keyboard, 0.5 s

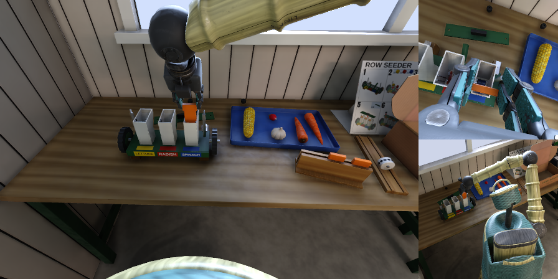R -58 275 484, 1 84 54, 100 1 -3, 41. Base. Camera 494, 0 67 74, 100 0 0

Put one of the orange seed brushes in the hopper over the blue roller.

> f17 x10
